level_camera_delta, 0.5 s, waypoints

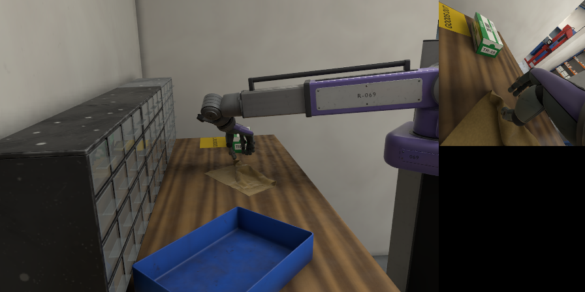R 59 363 1159, 8 99 8, 73 -11 67, 36, tips 15 22 122, 21 73 123, 4 73 123, -12 73 120, -27 74 107. Camera 423, -1 28 96, 100 3 0

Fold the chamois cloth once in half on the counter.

R492499489499500500500t500499500i500500499m500500500r500500500l500500500
